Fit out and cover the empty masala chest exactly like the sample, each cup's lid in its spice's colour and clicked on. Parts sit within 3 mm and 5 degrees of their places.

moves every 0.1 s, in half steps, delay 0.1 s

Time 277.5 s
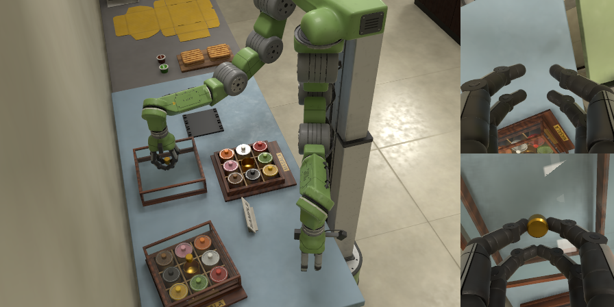C544 R421824570500600499600500503017t518484647i518517647m482504643r482495643e482769616 L536814455500600500490500401028t519522647i518478647m482479647r482521647e546766530

R573414514502546500500t501529485i500459476m500474483
R592434517502558500500
R604456518502566498500
R608470518502570498500
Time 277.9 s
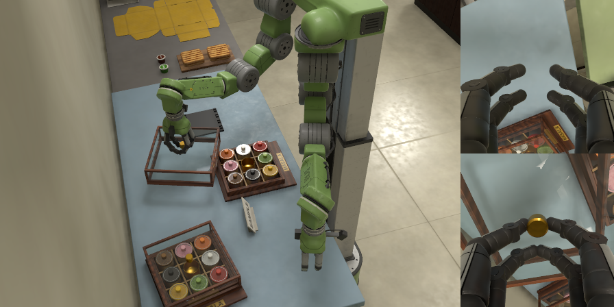C544 R438809573499600499594501466017t519484647i518517647m482504643r482495643e492769620 L537814455500600500490500401028t519522647i518478647m482479647r482521647e546766530

R610484520502572498500
R610492520500572496500
R610498520500572496500t499528485i500460476r500525484
R612500519502572496500
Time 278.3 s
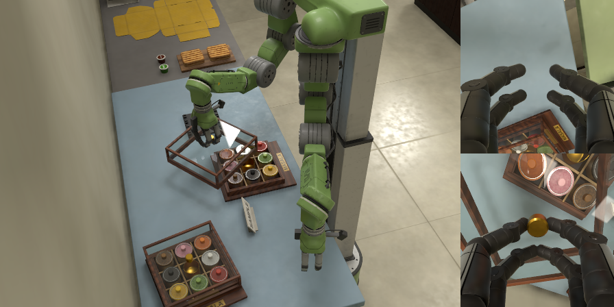C544 R461806576499600499564499423017t519484647i518517647m482504643r482495643e508773629 L537814455500600500490500401028t519522647i518478647m482479647r482521647e546766530

R610502520502570498500
R602504518502566498500
R579508516500554498500
R555510512500536498500
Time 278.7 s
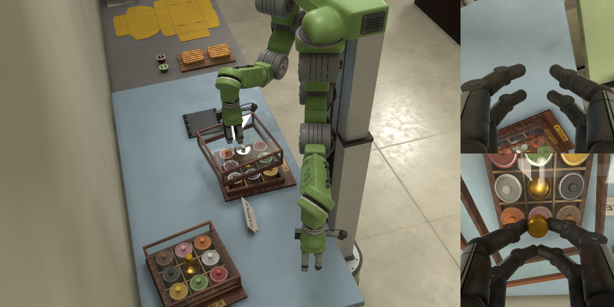C544 R484808580499600499519500402017t518484647i518517647m482504643r482495643e520774641 L537814455500600500490500401028t519522647i518478647m482479647r482521647e546766530

R529506506500518496500
hold
hold
hold
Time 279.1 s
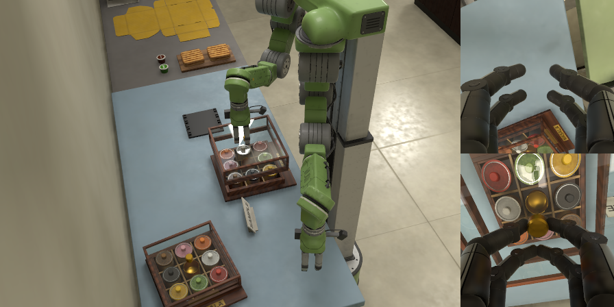C544 R489810581500600499507499400017t518484647i518517647m482504643r482495643e523776644 L537814455500600500490500401028t519522647i518478647m482479647r482521647e546766530

R502514504
R502534504500502500500e505518510
R500542504e505520510 Le500500500
R500540502
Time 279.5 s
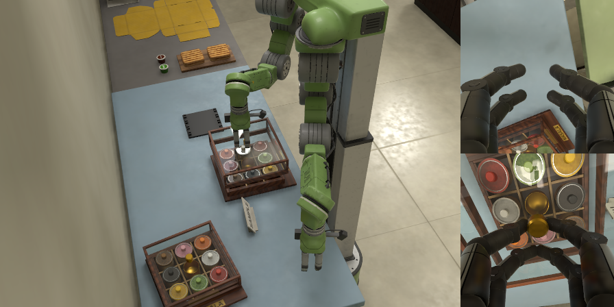C544 R489815581500600500506500400017t518484647i518517647m482504643r482495643e523778645 L537814455500600500490500401028t519522647i518478647m482479647r482521647e546766530

R500530502498500498500e505512508
R502518502
R502514504
R502510504
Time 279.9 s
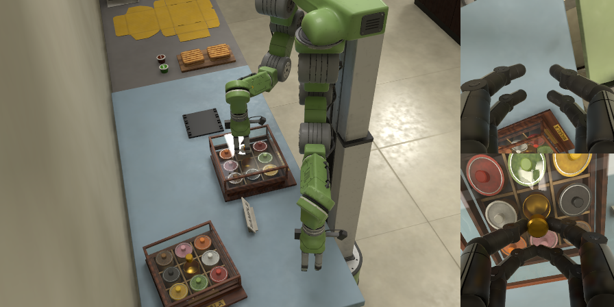C544 R489822581501600499506499400017t518484647i518517647m482504643r482495643e524781646 L537814455500600500490500401028t519522647i518478647m482479647r482521647e546766530

R502504502
R502498502
hold
hold
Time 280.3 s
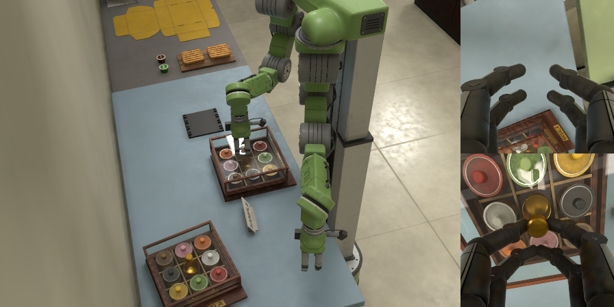C544 R489823581500600499506499400017t518484647i518517647m482504643r482495643e524782646 L537814455500600500490500401028t519522647i518478647m482479647r482521647e546766530

R502506502
R502518502
R500522504
R500520504500500500500t501521491i500468484m500480489r500520489
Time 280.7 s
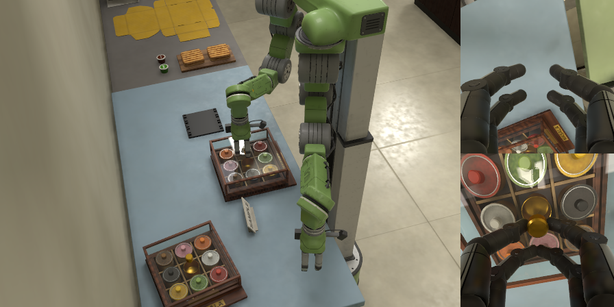C544 R489826580501600499506499400017t518484647i518517647m482504643r482495643e524783647 L537814455500600500490500401028t519522647i518478647m482479647r482521647e546766530

R500512502t500508497i500488496m500493497r500507497
Rt500499500i500501500m500501500r500499500
Rr500499500
R502502504t500499500i500502500m500501500r500499500
Rt500498500i500502500m500502500r500498500
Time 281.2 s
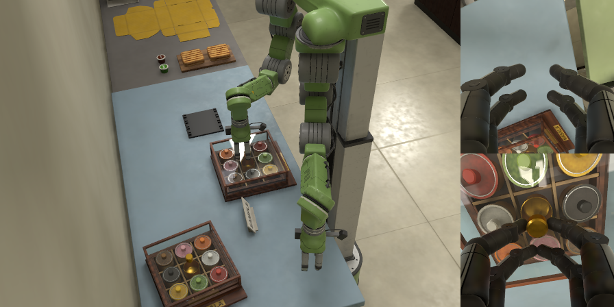C544 R489828581500600499506499400021t518482647i518519648m482506644r482492644e524784647 L537814455499600500490500401028t519522647i518478647m482479647r482521647e546766530

Rt500495499i500505499m500507500r500493500
Rt500490499i500509499m500516502r500486502
Rt500493499i500508499m500516502r500486502
Rt500497500i500503499m500512502r500489502
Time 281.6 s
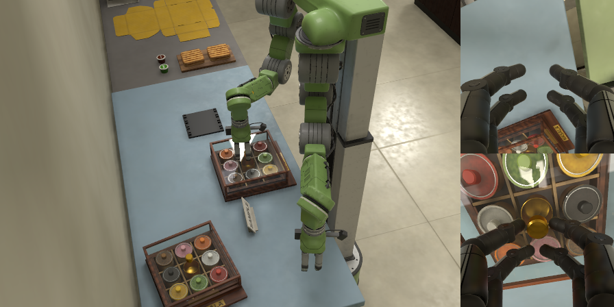C544 R489829581501600499506499400031t518477646i518523647m482513644r482486644e524784647 L537814455500600500490500401028t519522647i518478647m482479647r482521647e546766530

Rm500507501r500493501
Ri500499500r500496501
hold
hold
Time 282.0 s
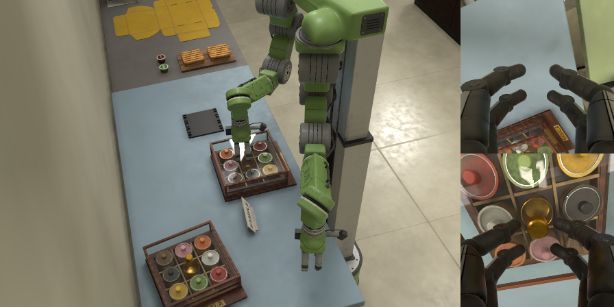C544 R489829581500600499506499400037t518474646i518527646m482525646r482475646e524784647 L537814455499600500490500401028t519522647i518478647m482479647r482521647e546766530

R500476502i500499500
R498452504500502500500
R491440519500508500500
R481440538500516500500
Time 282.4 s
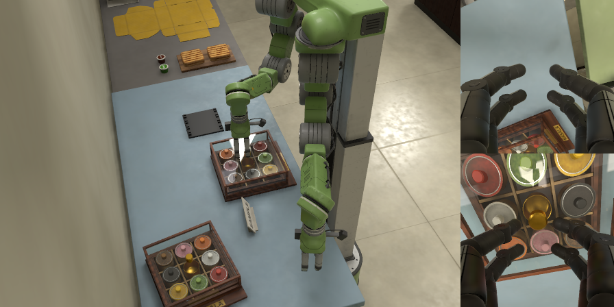C544 R488822581500600499505499400036t518474646i518526646m482526646r482474646e524782647 L537814455500600500490500401028t519522647i518478647m482479647r482521647e546766530

R465450561500528500500
R450464582502538502500
R445478593502542502500
R445486591502540500500
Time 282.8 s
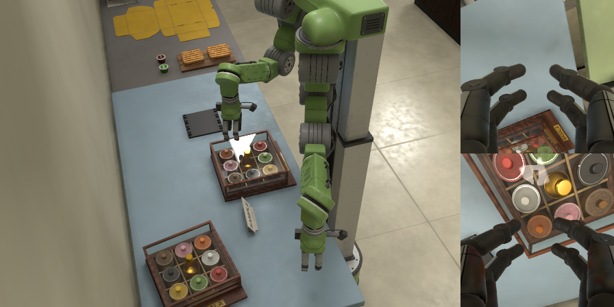C544 R480812595500600499482499402036t518474646i518526646m482526646r482474646e527777650 L537814455499600500490500401028t519522647i518478647m482479647r482521647e546766530

R456494574502534500500
R470498551504524502500
R484500527504512502500
R495500510502504500500e506476504 Le500502500
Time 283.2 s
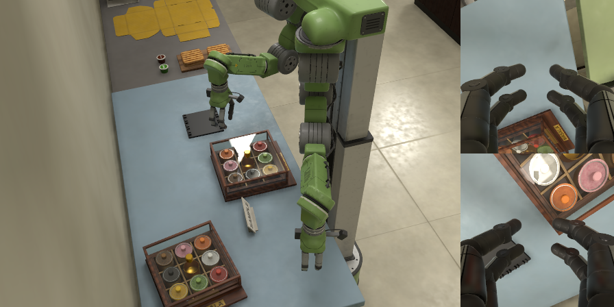C544 R471811609500600499461499408036t518474646i518526646m482526646r482474646e530775651 L537814455499600500490500401028t519522647i518478647m482479647r482521647e546766530

R500500504e506476506
hold
hold
hold
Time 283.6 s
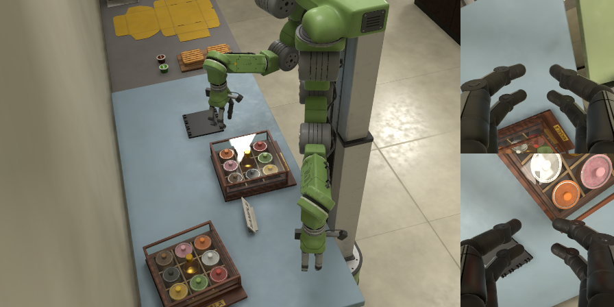C544 R471811610500600500461500408036t518474646i518526646m482526646r482474646e531772652 L537814455499600500490500401028t519522647i518478647m482479647r482521647e546766530

hold
hold
hold
hold
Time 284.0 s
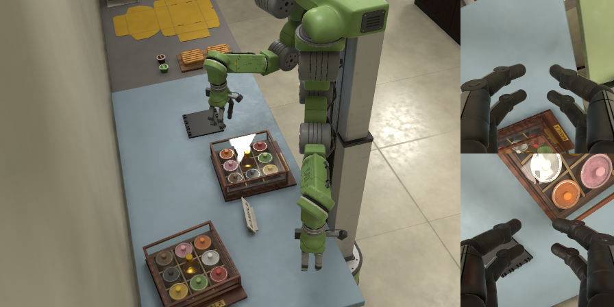C544 R471811610500600500461500408036t518474646i518526646m482526646r482474646e531772652 L537814455500600500490500401028t519522647i518478647m482479647r482521647e546766530

hold
hold
hold
hold
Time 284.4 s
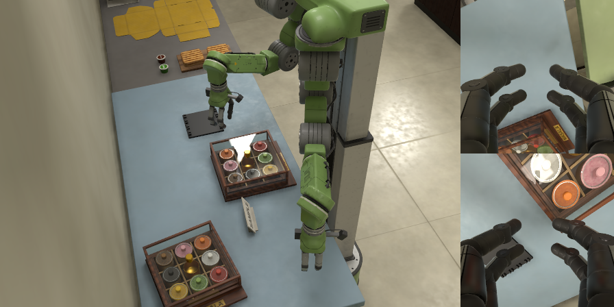C544 R471811610500600500461500408036t518474646i518526646m482526646r482474646e531772652 L537814455499600500490500401028t519522647i518478647m482479647r482521647e546766530

done
